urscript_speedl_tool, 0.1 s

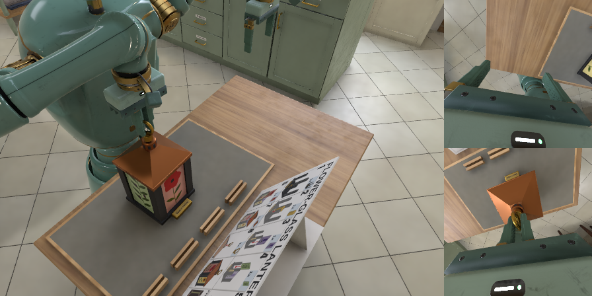R -158 469 479, 0 100 0, -67 0 -74, 13. L 119 459 850, 0 100 0, -57 0 -82, 110. Base. Camera 743, 2 74 67, 100 -2 0

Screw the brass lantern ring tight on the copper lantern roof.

speedl(in_tool([0.002, -0.005, -0.001, 0.00, 0.01, 2.08]), a=5) # right
rq_move(226) # right
speedl(in_tool([0.000, 0.000, 0.000, 0.00, 0.00, 0.00]), a=5) # left
rq_move(0) # left
set_base([0.000, 0.000, 0.00])
